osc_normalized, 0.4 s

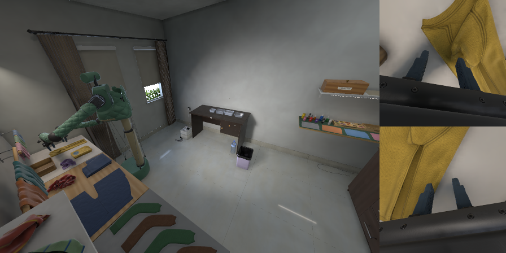R 796 -185 92, 10 8 -99, 93 -35 7, 35. L 865 5 113, 4 -3 -100, -31 -95 2, 52. Base. Camera -397 2035 1098, -31 -82 -48, -92 39 -6

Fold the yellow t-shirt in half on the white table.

[0.282, 0.124, -0.003, -0.014, 0.027, 0.348, 0.36, 0.005, 0.072, -0.056, -0.007, -0.021, -0.401, 0.19, 0.000, 0.000, 0.000]
